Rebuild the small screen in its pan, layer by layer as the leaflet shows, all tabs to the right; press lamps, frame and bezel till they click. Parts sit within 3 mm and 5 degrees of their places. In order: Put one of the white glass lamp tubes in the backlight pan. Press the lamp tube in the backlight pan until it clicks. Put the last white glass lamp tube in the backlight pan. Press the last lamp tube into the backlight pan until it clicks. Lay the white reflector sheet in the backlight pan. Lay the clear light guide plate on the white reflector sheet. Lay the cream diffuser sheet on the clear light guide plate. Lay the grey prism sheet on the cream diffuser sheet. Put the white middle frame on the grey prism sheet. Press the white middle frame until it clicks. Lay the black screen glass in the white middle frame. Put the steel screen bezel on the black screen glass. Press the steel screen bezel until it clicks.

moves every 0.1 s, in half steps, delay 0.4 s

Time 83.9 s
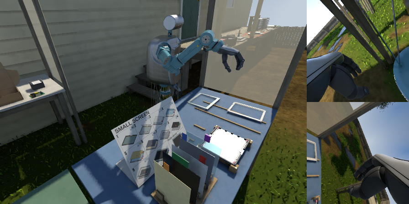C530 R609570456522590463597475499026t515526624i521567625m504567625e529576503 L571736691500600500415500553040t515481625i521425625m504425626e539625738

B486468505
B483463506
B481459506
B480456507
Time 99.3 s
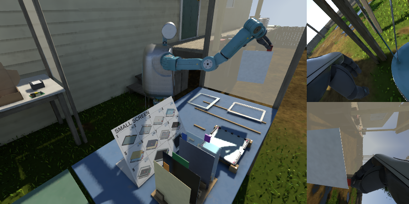C530 R675552494572568485537480591000t516541624i521550626m503551625e590574493 L528748662500600500401500514040t515481625i521425625m504425626e482637692

R469574453474502523500
R467578451474504523500
R466578449474504523500t505535480i497474486m502488493
R466580449472504525500
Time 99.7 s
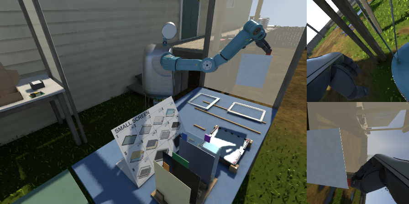C530 R671561488566572478539493592000t516541624i521550626m503551625e588577490 L528748662500600500401500514040t515481625i521425625m504425626e482637692

R466580449472502525500
R467580451472502523500
R466580449472504523500
R466580449472504525500
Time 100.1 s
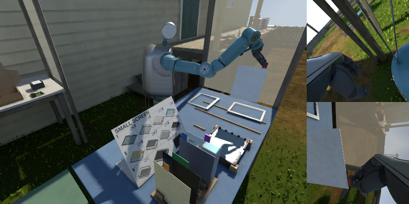C530 R664578477552576461541518590000t515541624i521551626m502550625e583583485 L528748662500600500401500514040t515481625i521425625m504425626e482637692

R467580451474502525500
R467580451474502523500
R465580449474504523500
R465582449472504523500
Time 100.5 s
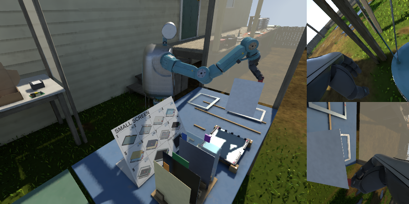C530 R656595465538574444537543582000t515541624i521551626m502550625e577590480 L528748662500600500401500514040t515481625i521425625m504425626e482637692

R467582451472502523500
R466582449472502523500
R466582449472504523500
R466582449474504523500
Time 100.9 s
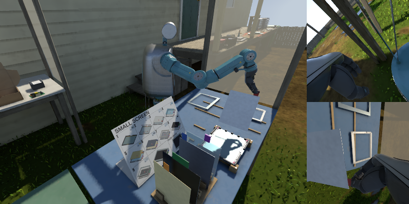C530 R648612454525566429529565570000t515541624i521551626m502550624e571595476 L528748662500600500401500514040t515481625i521425625m504425626e482637692

R466582449474504523500t504535480i497473485
R465582449472504523500
R467580451474502523500
R472568458477502520500
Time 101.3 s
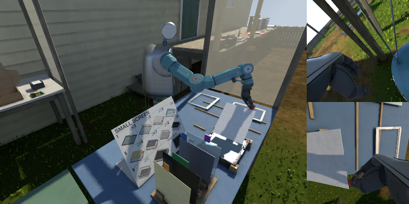C530 R641629442513553416518582555000t515541624i521551626m502550624e566599474 L528748662500600500401500514040t515481625i521425625m504425626e482637692

R478552469482502515500
R487528484
R495510495496500503500
hold
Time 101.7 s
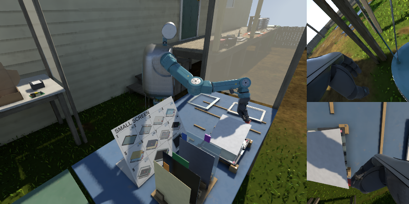C530 R633645432503538407505593538000t515541624i521550626m502550624e565604474 L528748662500600500401500514040t515481625i521425625m504425626e482637692

hold
hold
hold
R500514498504504501500
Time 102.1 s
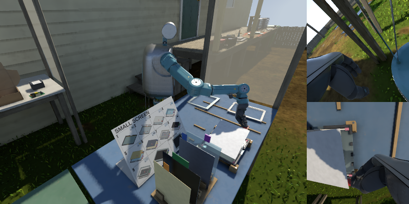C530 R632649429501533406501594533000t515541624i521550626m502550624e565605475 L528748662500600500401500514040t515481625i521425625m504425626e482637692

R497526496507508503500
R498528498
R500522500
R503514495i497472484m503488493
R506506491
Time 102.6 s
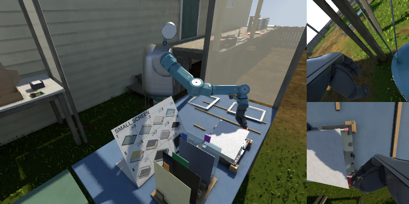C530 R631652429498536407502593536000t515541624i521550626m502550624e566606476 L528748662500600500401500514040t515481625i521425625m504425626e482637692

R505504495498500498500t503535480m502489494
R500506502493500497500m500491495
R497508505491500496500m498492496
R496510503493500497500
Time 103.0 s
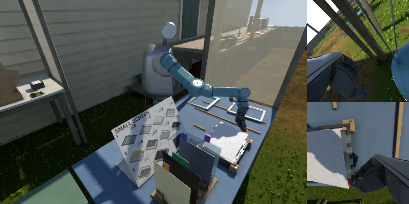C530 R632655428498536407502593536000t516541624i521550626m505550625e568607478 L528748662500600500401500514040t515481625i521425625m504425626e482637692

R498512502496500499500
R498516502496500501500m501489494
R498524502
R498530502498500500500
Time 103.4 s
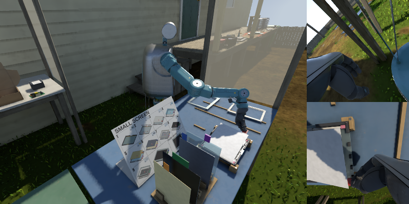C530 R632656428498532405504595532000t515541624i521550626m504550625e567608477 L528748662500600500401500514040t515481625i521425625m504425626e482637692

R498530502498500498500m503488493
R500528502
R500518500500500498500
Ri497473485m500490495
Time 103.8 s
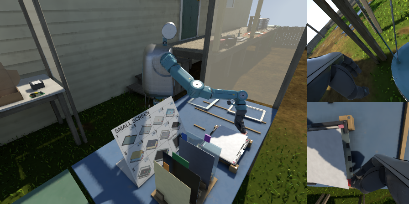C530 R631661429498530404504595530000t515541624i521550626m502550625e567611478 L528748662500600500401500514040t515481625i521425625m504425626e482637692

R500500500
hold
hold
R500506500498500502500
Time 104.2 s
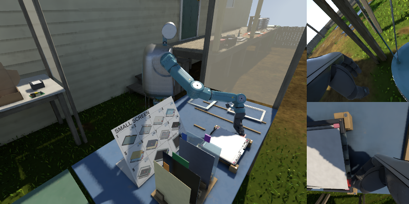C530 R631665429499529404505596529000t515541624i521550625m506551625e567612479 L528748662500600500401500514040t515481625i521425625m504425626e482637692

R498512500497500505500
R498516500495500505500
R500514500495500505500t503528486i497479489m498491495
Rt501510497i499494498m499497499
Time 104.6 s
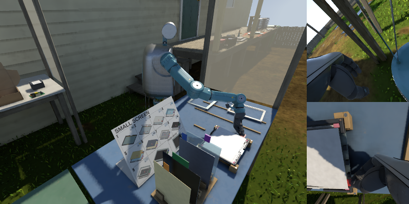C530 R631665429499528404505596528000t515541624i521550626m507551626e567612479 L528748662500600500401500514040t515481625i521425625m504425626e482637692

Rt500501500i500502501m501501500
Rt501501499i500504501m501502500
Rt501500499i500504500m501502499
Rt500499499i500506501m501503500
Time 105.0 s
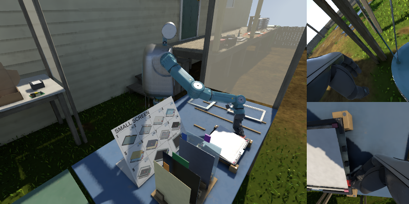C530 R631667429498525403502597525000t515539624i521547625m505551626e569614481 L528748662500600500401500514040t515481625i521425625m504425626e482637692

Rt500497499i500509500m501507500
Rt500496500i500513500m499509501
Rt500497500i500511500m499509500
Rt500500501i500503500m497509501
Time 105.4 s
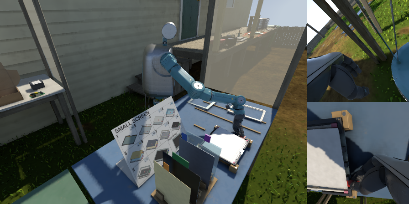C530 R631668429498526403502597526000t515536624i521550626m507552625e569614481 L528748662500600500401500514040t515481625i521425625m504425626e482637692

R503508504i500498500m497509502
R513508514m497510502
R525508524m497510502
R527504528m498510502
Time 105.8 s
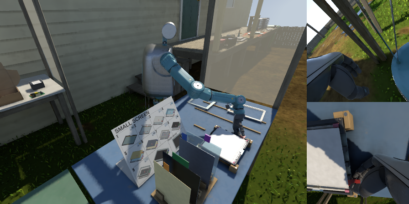C530 R631667429498526403502597526010t515534624i521563626m506555624e568613481 L528748662500600500401500514040t515481625i521425625m504425626e482637692

R527494528
R520464521m499509503
R515434516
R508424509m501497500
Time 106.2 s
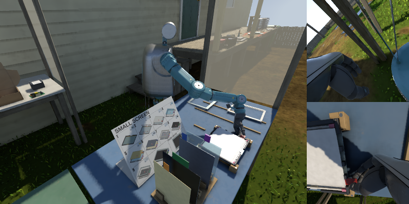C530 R634666432498526403502597526009t515535625i521559626m503558624e571614483 L528748662500600500401500514040t515481625i521425625m504425626e482637692

R505434507m502493499
R505462503
Rm501496499
R500500500
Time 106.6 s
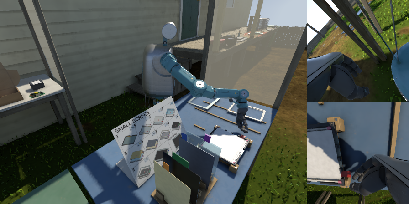C530 R637655435498526403502597526013t515535625i521559626m502566627e573610482 L528748662500600500401500514040t515481625i521425625m504425626e482637692

hold
R500500500500500498500t500498500i500502500m500502500
R504498499507498493500t500492500i500507500m500508500
R506494499514494487500i500508500
R510490500521490484500
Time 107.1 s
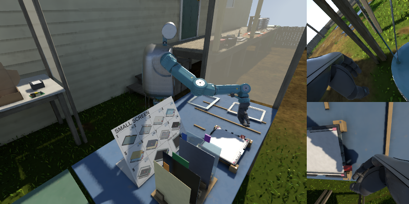C530 R638650436498526403501597526010t515535625i521559626m504559626e573609482 L528748662500600500401500514040t515481625i521425625m504425626e482637692

R515490505525488479500
R519490517526488477500
R523488524526488477500
R526488532527488479500
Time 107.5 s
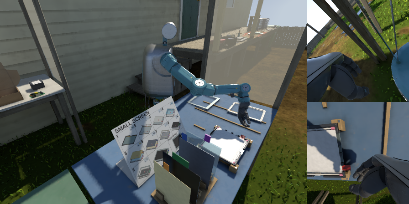C530 R639650436502532405507594532023t515528625i521566626m504566626e570608479 L528748662500600500401500514040t515481625i521425625m504425626e482637692

R527488540527488479500
R529488546526488477500
R531486549526488477500
R530486556527488479500
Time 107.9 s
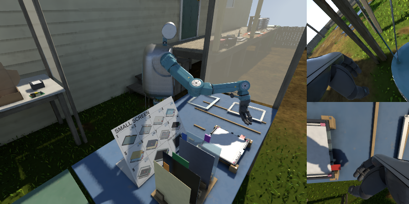C530 R644648440517548414518584551026t515527625i521567626m504567626e565606475 L528748662500600500401500514040t515481625i521425625m504425626e482637692

R531488559529488479500e493500495
R531490559528488477500
R529490558526488477500
R525490559526488477500
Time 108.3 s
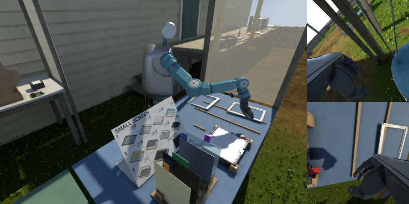C530 R651646451533560427525569568026t515527625i521567626m504567626e562606474 L528748662500600500401500514040t515481625i521425625m504425626e482637692

R525490561526488477500
R522490557526488477500
R518492554527488479500
R513496549527488479500
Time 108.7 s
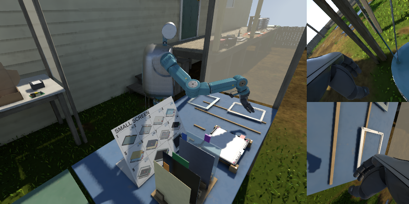C530 R658643464549566443529549582026t515527625i521567626m504567626e560608473 L528748662500600500401500514040t515481625i521425625m504425626e482637692

R510496545526486477500
R505498538526488477500
R499500531526488477500
R494504521526488477500
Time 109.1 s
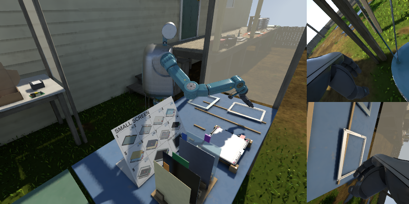C530 R663642477564566461528528592026t515527625i521567626m504567626e558612474 L528748662500600500401500514040t515481625i521425625m504425626e482637692

R490506514527488479500
R487508506523490482500
R488506500516492485500
R492504499509496492500
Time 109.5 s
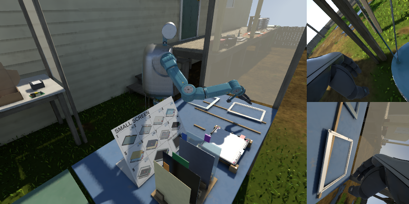C530 R664641486577560480522505598026t515527625i521567626m504567626e553618475 L528748662500600500401500514040t515481625i521425625m504425626e482637692

hold
hold
hold
R500496500 L500498500
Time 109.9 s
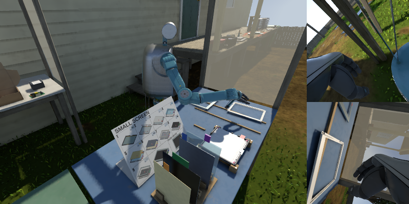C530 R662642487585552494515488598026t515527625i521567626m504567626e550624478 L528748662500600500401500514040t515481625i521425625m504425626e482637692

R500486500e503498508 L502488500e500490500
R500474500e505492515 L502476500e498478500
R500464500e505480517 L500464500e496466501
R500454500e504470513 L500456500e492458501
R500448500500500500500e504466511 L500450500e488454502
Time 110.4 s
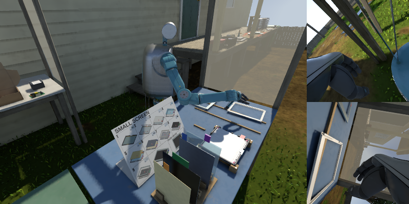C530 R662641487585552494514487598026t515527625i521567626m504567626e550624478 L528748662500600500401500514040t515481625i521425625m504425626e481636692

R500454500e504466509 L500454500e490458500
R500460500e502466510 L500458500e491460497
R500462500e501464508 L500460500e493462497
R500458500e501462508 L500458500e491460497
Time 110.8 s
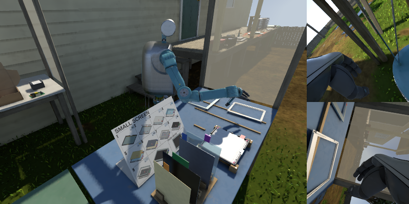C530 R661632487585552494514487598026t515527625i521567626m504567626e551618481 L529739662500600500401500514040t515481625i521425625m504425626e480628693

R500460500e501462508 L500460500e493462495
R500460500e501462508 L500460500e493462495
R500460500e501462506 L500460500e493460497
R500460500e501462506 L500458500e493460497
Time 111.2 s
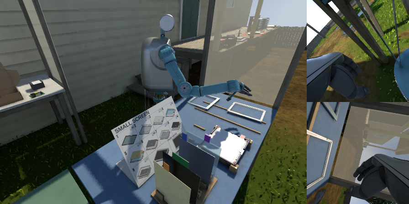C530 R661623487586552494514487598026t515527625i521567626m504567626e552610483 L529730662500600500401500514040t515481625i521425625m504425626e478619692

R500462500e501462508 L500460500e493460495
R500460500e503460508 L500460500e493460493
R500460500e503460506 L498460500e493460493
R502460500e503460506 L498460500e493460493
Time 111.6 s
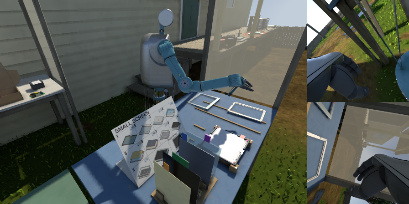C530 R661614487585552494514487598026t515527625i521567626m504567626e553602485 L529721662500600500401500514040t515481625i521425625m504425626e476611692

R502460500e503462508 L500460500e492460491
R500466500e502462510 L500464500e494464487
R500478500e502468510 L498474498e497470484
R500490500e501484508 Le495486485
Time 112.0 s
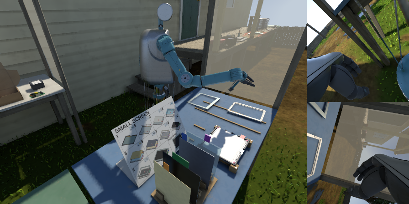C530 R661606487585552494514487598026t515527625i521567626m504567626e553593486 L528712662500600500401500514040t515481625i521425625m504425626e475602690

hold
hold
hold
hold
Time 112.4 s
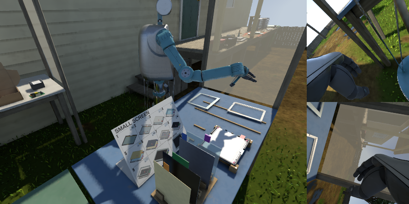C530 R662600487585552494514487598026t515527625i521567626m504567626e554587488 L528706662500600500401500514040t515481625i521425625m504425626e474596687

hold
B498497497
B492490491
B486481482
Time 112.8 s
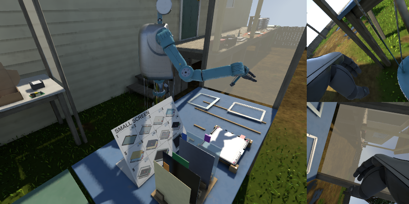C530 R662600487585552494514487598026t515527625i521567626m504567626e554587488 L528706662500600500401500514040t515481625i521425625m504425626e473597687

B479472474
B473464467
L500498498 B468459461
B465455457
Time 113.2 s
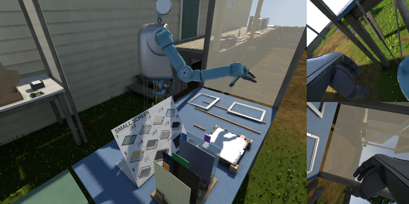C530 R656599479585552492517488598026t515527625i521567626m504567626e548587482 L527706657500600500401500517040t515481625i521425625m504425626e473596684

B463452454
B461450452
B461450452
B462452454
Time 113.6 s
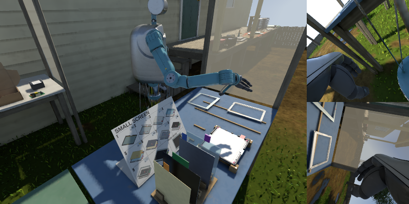C530 R628600444584552482529487595026t515527625i521567626m504567626e521587460 L521706636500600500404500529040t515481625i521425625m504425626e471596669

B465455457
B469460461
B474466467
B479473474
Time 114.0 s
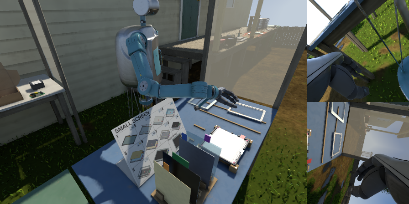C530 R587600404580552470542487590026t515527625i521567626m504567626e484587437 L510706610500600500409500542040t515481625i521425625m504425626e465596651

B486481482
B493490490
hold
hold
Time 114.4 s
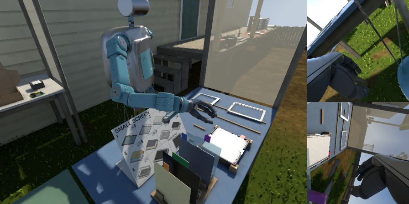C530 R554600381577552461551487585026t515527625i521567626m504567626e456587424 L500706594500600500414500552040t515481625i521425625m504425626e460596639

hold
hold
hold
R500500500
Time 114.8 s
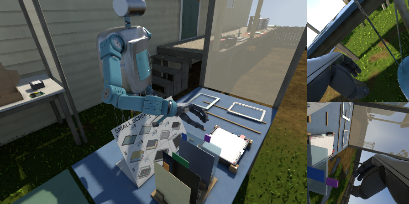C530 R550600378576552460553487584026t515527625i521567626m504567626e451587422 L499706591500600500415500553040t515481625i521425625m504425626e459596637

hold
hold
hold
R504526491
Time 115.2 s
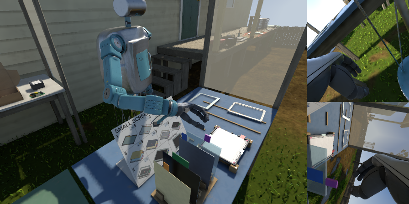C530 R550599378576552460553487584026t515527625i521567626m504567626e452587422 L499706591500600500415500553040t515481625i521425625m504425626e459596637

R511550484
R514554485
R512544488
R510540490
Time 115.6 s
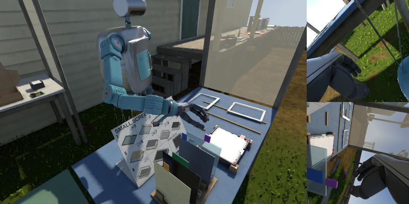C530 R550601377576552460553487584026t515527625i521567626m504567626e452587422 L499706591500600500415500553040t515481625i521425625m504425626e459596637

R510536490
R507522493
hold
hold
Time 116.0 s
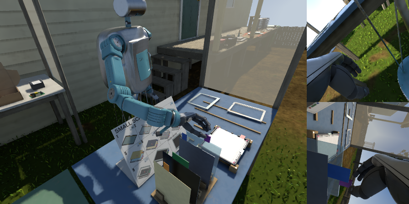C530 R553612374576552460553487584026t515527625i521567626m504567626e458587424 L499706591500600500415500553040t515481625i521425625m504425626e459596637

Rt500504500i500496500m500497500
Rt500506500i500494500m500494500
Rt500506500i500493500
Rt500506500i500493500m500494500
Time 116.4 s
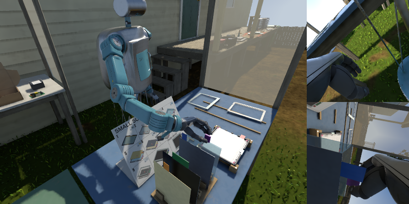C530 R553615373576552460553487584026t515527625i521567626m504567626e460587424 L499706591500600500415500553040t515481625i521425625m504425626e459596637

Rt500505500i500493500m500494500
Rt500505500i500493500m500494500
Rt500505500i500493500m500494500
Rt500506499i500494499m500494499
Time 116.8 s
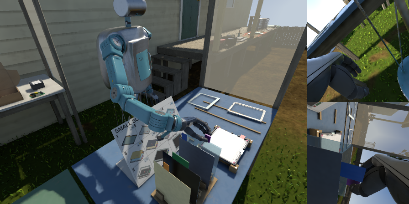C530 R553615373576552460553487584013t515533625i521560626m504561626e460587424 L499706591500600500415500553040t515481625i521425625m504425626e459596637

Rt501508497i500493497m500497498
Rt502522491i499485493m500494496
Rt505535482i498477488m501490494
Rt505537479i497475486m501488493
